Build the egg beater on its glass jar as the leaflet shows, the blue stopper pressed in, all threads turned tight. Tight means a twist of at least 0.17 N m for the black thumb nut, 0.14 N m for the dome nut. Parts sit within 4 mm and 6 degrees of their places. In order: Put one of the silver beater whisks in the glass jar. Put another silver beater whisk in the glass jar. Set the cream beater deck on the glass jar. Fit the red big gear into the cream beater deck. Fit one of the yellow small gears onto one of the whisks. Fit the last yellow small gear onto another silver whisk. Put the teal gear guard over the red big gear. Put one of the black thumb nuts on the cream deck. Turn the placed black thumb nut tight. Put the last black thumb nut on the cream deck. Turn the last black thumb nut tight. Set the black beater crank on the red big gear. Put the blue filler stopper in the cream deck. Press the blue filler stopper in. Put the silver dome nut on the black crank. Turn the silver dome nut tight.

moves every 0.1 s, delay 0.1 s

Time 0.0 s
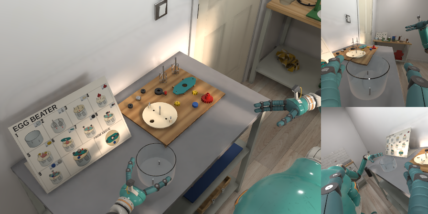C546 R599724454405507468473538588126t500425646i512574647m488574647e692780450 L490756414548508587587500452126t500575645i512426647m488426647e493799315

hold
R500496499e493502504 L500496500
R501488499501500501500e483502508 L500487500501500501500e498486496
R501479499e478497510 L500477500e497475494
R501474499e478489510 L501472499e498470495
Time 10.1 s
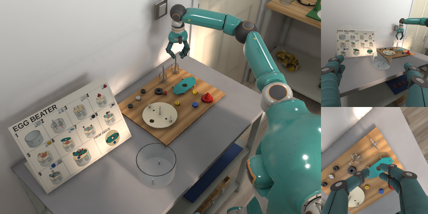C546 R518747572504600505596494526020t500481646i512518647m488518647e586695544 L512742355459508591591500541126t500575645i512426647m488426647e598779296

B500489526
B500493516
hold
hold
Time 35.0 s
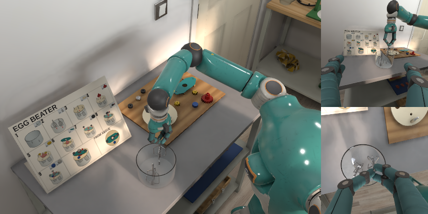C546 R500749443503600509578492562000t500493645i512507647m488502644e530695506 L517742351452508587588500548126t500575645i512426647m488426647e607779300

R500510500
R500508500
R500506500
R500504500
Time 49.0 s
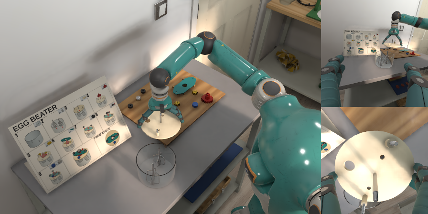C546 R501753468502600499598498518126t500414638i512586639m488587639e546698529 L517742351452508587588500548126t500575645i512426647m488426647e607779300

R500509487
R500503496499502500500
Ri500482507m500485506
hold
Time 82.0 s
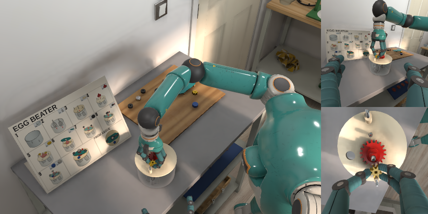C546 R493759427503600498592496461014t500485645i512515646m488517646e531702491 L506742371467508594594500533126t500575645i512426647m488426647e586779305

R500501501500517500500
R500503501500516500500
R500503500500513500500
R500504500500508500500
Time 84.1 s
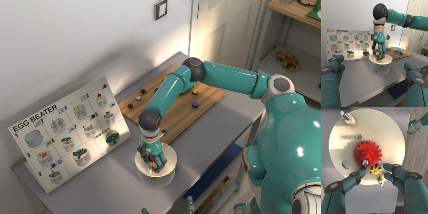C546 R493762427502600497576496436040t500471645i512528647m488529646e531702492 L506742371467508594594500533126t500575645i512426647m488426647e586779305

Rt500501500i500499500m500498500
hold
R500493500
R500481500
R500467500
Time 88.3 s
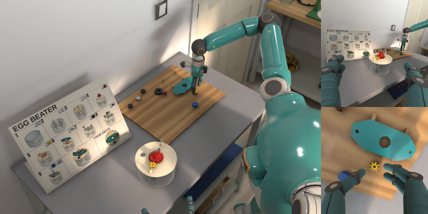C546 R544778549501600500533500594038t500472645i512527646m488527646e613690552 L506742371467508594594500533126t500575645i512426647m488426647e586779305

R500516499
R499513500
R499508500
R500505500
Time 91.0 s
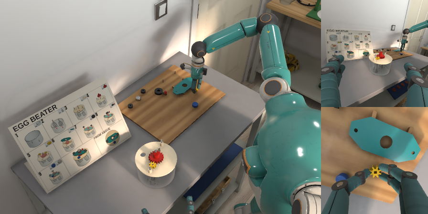C546 R544780549501600500533499594017t500483645i512517646m488518647e612691553 L506742371467508594594500533126t500575645i512426647m488426647e586779305

hold
R497490494
R494479486
R490469477500496500500
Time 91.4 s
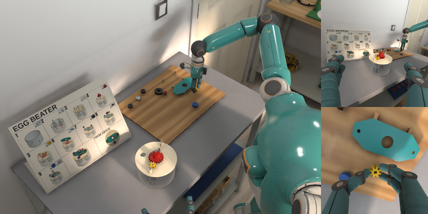C546 R543777547501600500533500594017t500483645i512517646m488518647e612691552 L506742371467508594594500533126t500575645i512426647m488426647e586779305

R487466470500492500500
R484469464500489500500
R483476458500486499500
R481483455500481499500
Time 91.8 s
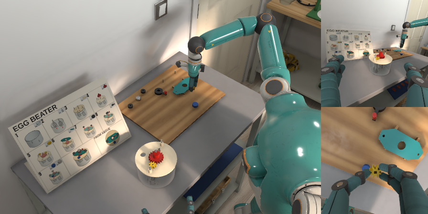C546 R537763534500600501521499598017t500483645i512517646m488518647e609691553 L506742371467508594594500533126t500575645i512426647m488426647e586779305

R480487453500477500500
R479489453500475500500e460510497
R480489453500474499500e458507494
R480488453500474499500
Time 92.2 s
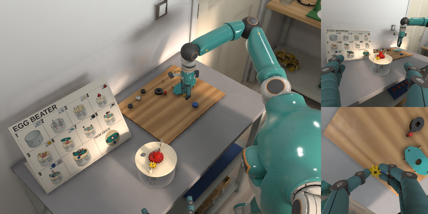C546 R528758514501600501487499599017t500483645i512517646m488517647e594695553 L506742371467508594594500533126t500575645i512426647m488426647e586779305

R480489453500474500500
R480489452500474500500
R480489453500475500500
R480489453500475500500
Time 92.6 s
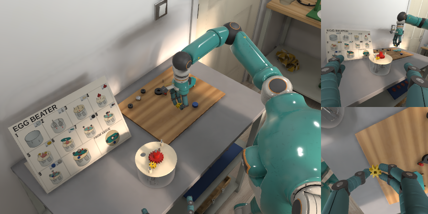C546 R520753493501600502450499586017t500483645i512517646m488517647e574698547 L506742371467508594594500533126t500575645i512426647m488426647e586779305

R480489453500475500500
R480488453500474500500e460500468
R480488453500475500500e463497465
R480490452500477500500e465497462
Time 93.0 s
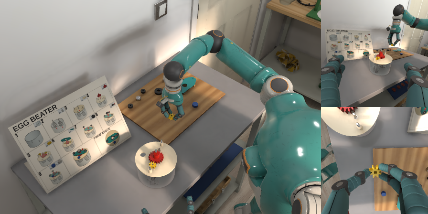C546 R511748473501600502421499561017t500483645i512517646m488517647e555700534 L506742371467508594594500533126t500575645i512426647m488426647e586779305

R481492453500480500500
R482497458500485500500
R484501464500489500500
R488505472500492500500
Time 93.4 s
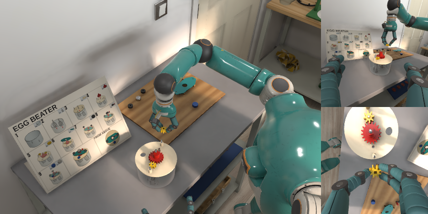C546 R503745454501600503408500538017t500483645i512517646m488517647e542699517 L506742371467508594594500533126t500575645i512426647m488426647e586779305

R492506480500495501500
R495506486
R496505490
R497503495499500500500
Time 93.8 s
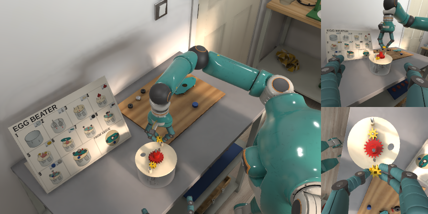C546 R500748445500600503405499532017t500483645i512517646m488517647e536701508 L506742371467508594594500533126t500575645i512426647m488426647e586779305

hold
hold
hold
R501503500
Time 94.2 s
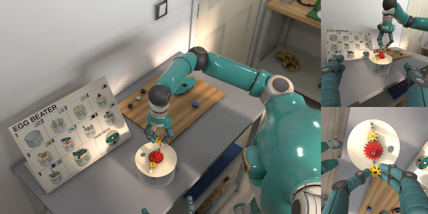C546 R499748445500600502405499532017t500483645i512517646m488517647e536701507 L506742371467508594594500533126t500575645i512426647m488426647e586779305

R501508500
R501513500
R501515500501500500500
R501514500
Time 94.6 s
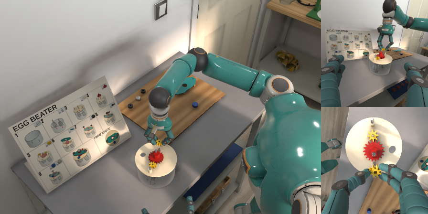C546 R500752445500600502405499532017t500483645i512517646m488517647e536703508 L506742371467508594594500533126t500575645i512426647m488426647e586779305

R500511500500500501500
R500508500
R500506501
hold
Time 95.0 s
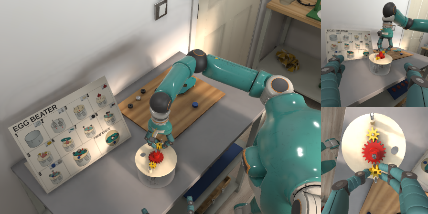C546 R500756445499600503405499532017t500483645i512517646m488517647e536705508 L506742371467508594594500533126t500575645i512426647m488426647e586779305

R500501500
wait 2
R500501500
R500502500
R500503500
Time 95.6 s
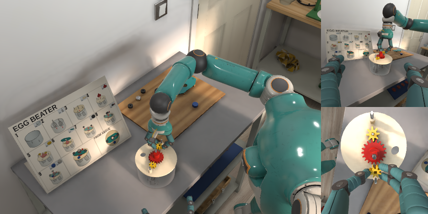C546 R500757445499600503405498532017t500483645i512517646m488517647e536706509 L506742371467508594594500533126t500575645i512426647m488426647e586779305

R500504500
R500504499500503500500
R500503499500508500500
R500501500500513500500
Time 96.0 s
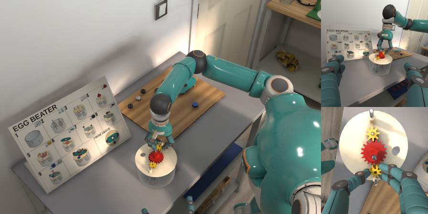C546 R500759445499600503406498534017t500483645i512517646m488517647e536706509 L506742371467508594594500533126t500575645i512426647m488426647e586779305

R500500500500516500500
R500501500500516500500
R500502500500513500500
R500503500500509500500
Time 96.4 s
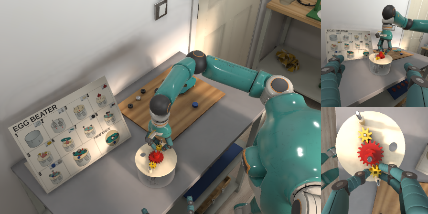C546 R500759444500600503415498553017t500483645i512517646m488517647e535706508 L506742371467508594594500533126t500575645i512426647m488426647e586779305

R500504500500505500500
R500505500
R500505500500501500500
R500504500
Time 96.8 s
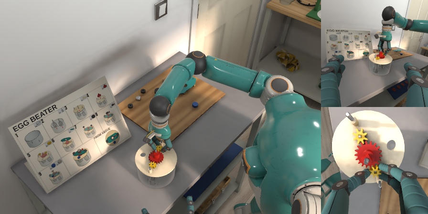C546 R500761444500600503420498560017t500483645i512517646m488517647e535707508 L506742371467508594594500533126t500575645i512426647m488426647e586779305

R500503500
R500502500
hold
hold
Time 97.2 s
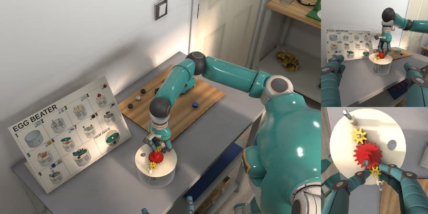C546 R500762444500600503421498561017t500483645i512517646m488517647e535708508 L506742371467508594594500533126t500575645i512426647m488426647e586779305

hold
Rt500504498i500497499m500496498
Rt500497499i500503500m500503499
Rt500491500i500507501m500507500
Rt500491500i500507500m500507500
Rt500492501i500506501m500506501
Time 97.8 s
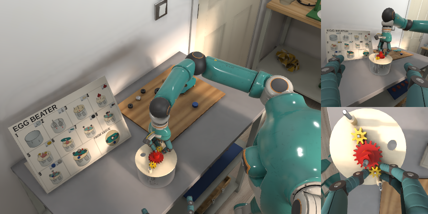C546 R500762444500600503421498561026t500478645i512521646m488521646e535708508 L506742371467508594594500533126t500575645i512426647m488426647e586779305

Rt500497500i500503500m500503500
hold
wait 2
R500498500
R500489500
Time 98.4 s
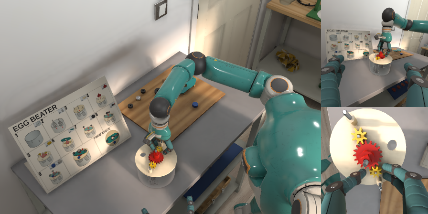C546 R500762444500600503421498561034t500474645i512525647m488525646e535708508 L506742371467508594594500533126t500575645i512426647m488426647e586779305

R500479500
R500475500
R500476500e502485498
R500485500
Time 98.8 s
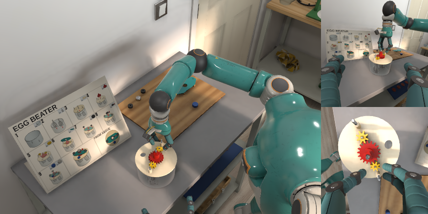C546 R500753444500600503421498561034t500474645i512525647m488525646e536704508 L506742371467508594594500533126t500575645i512426647m488426647e586779305

hold
R500501500
hold
R500499502t500495500i500505500m500505500
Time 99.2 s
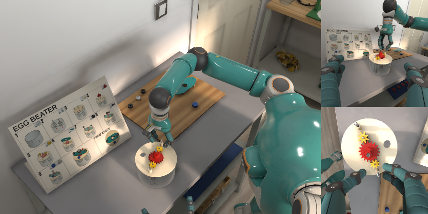C546 R500751445500600503421498561034t500474645i512525647m488525646e536702508 L506742371467508594594500533126t500575645i512426647m488426647e586779305

R503495511500503500500t500487500i500513500m500513500
R506490522500508500500t500479500i500521500m500521500
R510488536499517500500
R513491546499526500500t500489500
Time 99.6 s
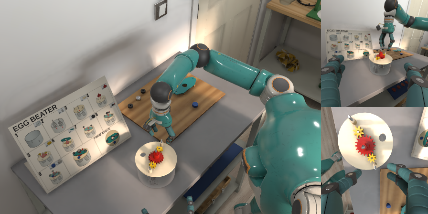C546 R501748451500600503426498567063t500459645i512539647m488539647e538700511 L506742371467508594594500533126t500575645i512426647m488426647e586779305

R513498548499533500500
R512505545499536500500
R511509542499539500500
R511509541500541500500e530497529
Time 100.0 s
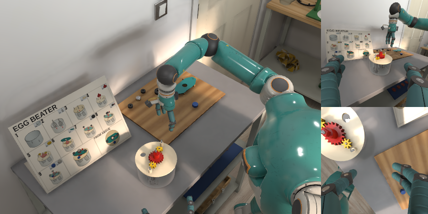C546 R507748471501600501467499594077t500452645i512546647m488546646e549699528 L506742371467508594594500533126t500575645i512426647m488426647e586779305

R512509542500542500500e532495527
R512508543499542500500
R512509545499542500500
R513508547500542500500
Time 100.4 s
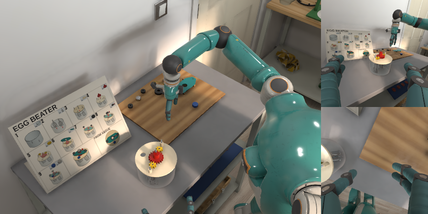C546 R512752489500600500529500596077t500452645i512546647m488547646e563698540 L506742371467508594594500533126t500575645i512426647m488426647e586779305

R514508549500541500500
R514508550500541500500
R513508548500542499500
R512508546500542499500
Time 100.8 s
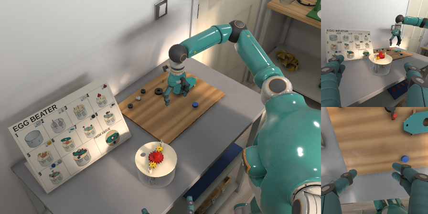C546 R518755510500600499579500561077t500452645i512546647m488547646e580697549 L506742371467508594594500533126t500575645i512426647m488426647e586779305

R512508544501542500500
R512509544501542500500
R511509542500542500500
R511509540500541500500
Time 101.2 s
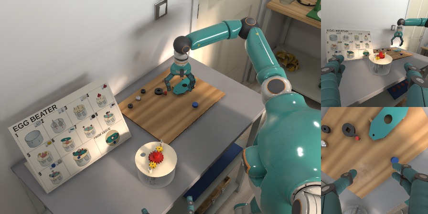C546 R523759530500600500600500502077t500452645i512546647m488547646e593696552 L506742371467508594594500533126t500575645i512426647m488426647e586779305

R511511541501538500500
R512515543501535500500
R512521542500531500500
R510525537500526500500
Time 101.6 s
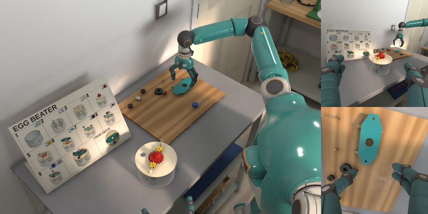C546 R528765548500600500586500449077t500452645i512546647m488547646e601694553 L506742371467508594594500533126t500575645i512426647m488426647e586779305

R508524528500516500500
R506519520500506500500
R504514514501501500500
R502510509
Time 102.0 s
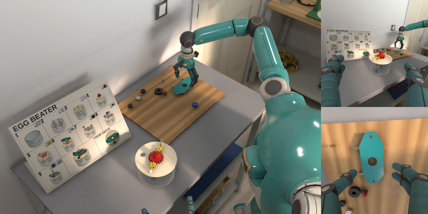C546 R531774559501600500574499433077t500452645i512546647m488547646e603695554 L506742371467508594594500533126t500575645i512426647m488426647e586779305

R501506505
R501502502500500500500
R500500500
hold
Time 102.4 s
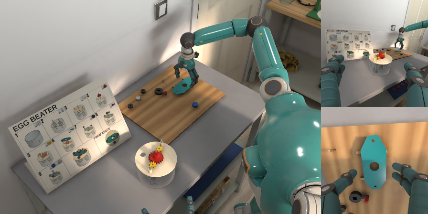C546 R532776561500600500574500433077t500452645i512546647m488547646e603695554 L506742371467508594594500533126t500575645i512426647m488426647e586779305

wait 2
R500504500
R500509500
R500514500
R499516500
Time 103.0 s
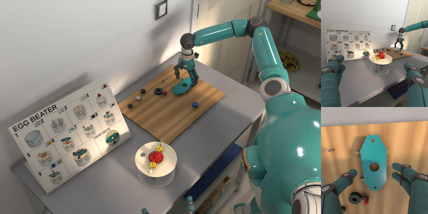C546 R532778561501600500574500433077t500452645i512546647m488547646e602696554 L506742371467508594594500533126t500575645i512426647m488426647e586779305

R499513500
R500508500
R500505500
hold
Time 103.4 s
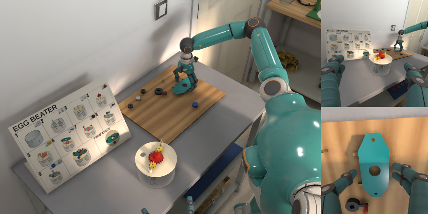C546 R531783561501600500574500433077t500452645i512546647m488547646e600697554 L506742371467508594594500533126t500575645i512426647m488426647e586779305

R500502500
hold
hold
hold
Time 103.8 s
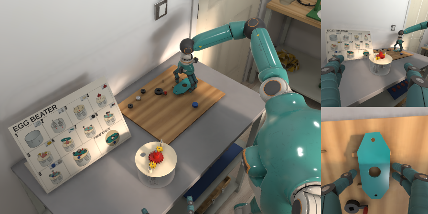C546 R531784561500600500574500433077t500452645i512546647m488547646e600697554 L506742371467508594594500533126t500575645i512426647m488426647e586779305

Rt500509500i500491500m500491500
Rt500513500i500488500m500488500
Ri500488500m500488500
Rt500503500i500498500m500498500
Rt500512498i500491499m500491499
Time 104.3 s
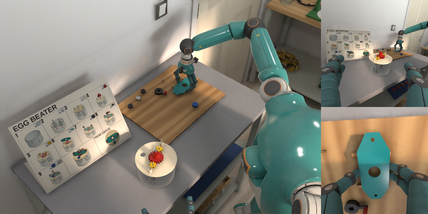C546 R531784561500600500574500433060t500461645i512538647m488538646e600697554 L506742371467508594594500533126t500575645i512426647m488426647e586779305

Rt500523495i500483497m500483497
Rt500529492i500478496m500478496
hold
R500496500t500530492i500476495m500476495
R500490500499500499500t500529492
R500486500
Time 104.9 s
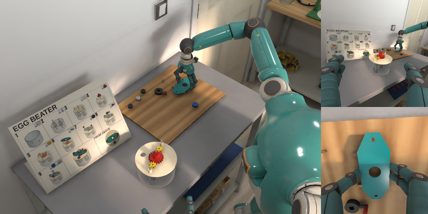C546 R531783561501600500574500433058t500463645i512538647m488538646e600697554 L506742371467508594594500533126t500575645i512426647m488426647e586779305

R501485500
R501488500
hold
hold
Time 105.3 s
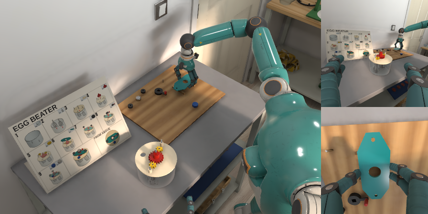C546 R532778561501600500574499433058t500463645i512538647m488538646e602696554 L506742371467508594594500533126t500575645i512426647m488426647e586779305

hold
R497491492
R495480483
R492471472500499500500
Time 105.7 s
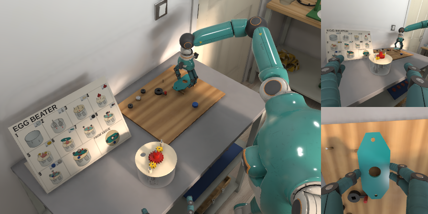C546 R531775558501600500574499433058t500463645i512538647m488538646e602696554 L506742371467508594594500533126t500575645i512426647m488426647e586779305

R490468465500498500500
R488472458500497500500
R486479453500497500500
R486485450500496499500e478501497
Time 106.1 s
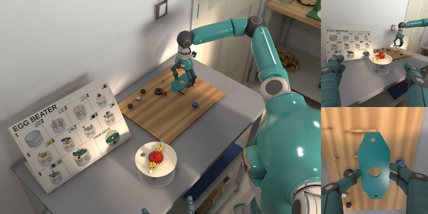C546 R526763543501600500576499435058t500463645i512538647m488538646e600695553 L506742371467508594594500533126t500575645i512426647m488426647e586779305

R485489450500495499500
R485490449500494500500
R486492449499494500500
R486490449499494500500
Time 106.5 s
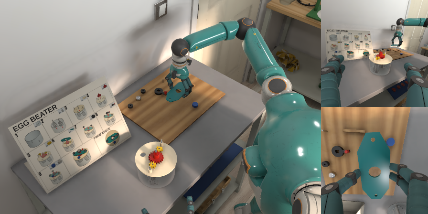C546 R520758521501600501581499442058t500463645i512538647m488538646e589696552 L506742371467508594594500533126t500575645i512426647m488426647e586779305

R485490449499494500500
R485490449500494500500e462502484
R486491449500494500500e461500480
R486491449500494500500e461500477
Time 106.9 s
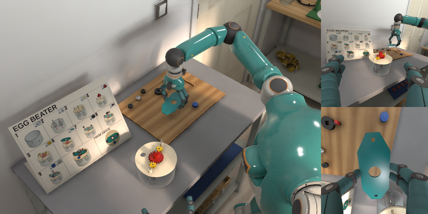C546 R514754499501600501586499449058t500463645i512538647m488538646e574698546 L506742371467508594594500533126t500575645i512426647m488426647e586779305

R485490449499494500500e462499474
R485490449499494500500
R486491449500494500500
R485491450500494500500
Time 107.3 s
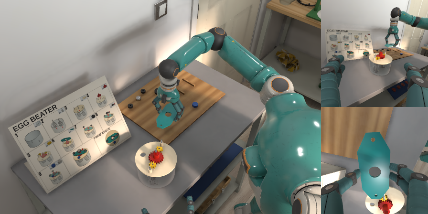C546 R508750477502600500590499457058t500463645i512538647m488538646e557697535 L506742371467508594594500533126t500575645i512426647m488426647e586779305

R485490449499494500500
R486492449500495500500
R486494450500496501500
R487499455500497501500
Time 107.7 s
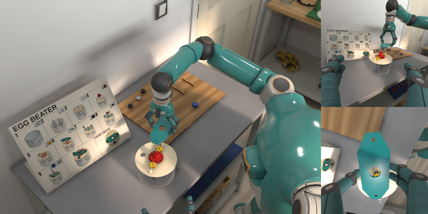C546 R501746455502600501593499464058t500463645i512538647m488538646e543697519 L506742371467508594594500533126t500575645i512426647m488426647e586779305

R489503461500497500500
R491506470
R493506478499499501500
R496505485
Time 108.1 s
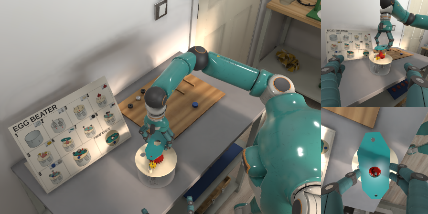C546 R497748439502600501595499467058t500463645i512538647m488538646e535697503 L506742371467508594594500533126t500575645i512426647m488426647e586779305

R497504490
R498502495
hold
R500500500
